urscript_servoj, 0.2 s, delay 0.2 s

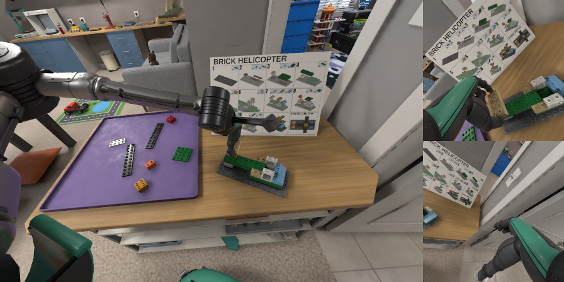R joints 76 79 -12 129 -89 107 -137, 390 -303 357, 0 0 -100, 100 -1 0, 96, tips 15 -12 123, 21 106 124, 4 106 125, -13 107 122, -28 104 102. L joints 120 49 -112 126 56 -70 87, 498 110 107, 0 0 -100, -100 -2 0, 37, tips 15 -12 124, 15 -84 125, 7 -45 63, -11 -43 56, -22 -42 51. Torso joints 168. Base. Camera 180 32 461, 63 30 -71, 36 -93 -8
servoj([1.3230, 1.3797, -0.2175, 2.2440, -1.5581, 1.8708, -2.3920]) # right
rq_move(0) # right
set_thumb([0.015, -0.012, 0.123]) # right
set_index([0.021, 0.106, 0.124]) # right
set_middle([0.004, 0.106, 0.125]) # right
set_ring([-0.013, 0.107, 0.122]) # right
set_little([-0.028, 0.104, 0.102]) # right
servoj([2.0895, 0.8543, -1.9520, 2.1992, 0.9731, -1.2299, 1.5180]) # left
rq_move(157) # left
set_thumb([0.015, -0.012, 0.124]) # left
set_index([0.015, -0.084, 0.125]) # left
set_middle([0.007, -0.045, 0.063]) # left
set_ring([-0.011, -0.043, 0.056]) # left
set_little([-0.022, -0.042, 0.051]) # left
set_torso([0.168])
set_base([0.000, 0.000, 0.0000])

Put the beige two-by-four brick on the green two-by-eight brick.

servoj([1.3204, 1.3803, -0.2173, 2.2460, -1.5581, 1.8686, -2.3905]) # right
servoj([2.0511, 0.6415, -1.9124, 2.1539, 0.9690, -1.2576, 1.6119]) # left
rq_move(197) # left
set_thumb([0.018, -0.051, 0.114]) # left
set_index([0.019, -0.044, 0.115]) # left
set_ring([-0.011, -0.044, 0.055]) # left
set_base([0.000, 0.000, 0.0001])
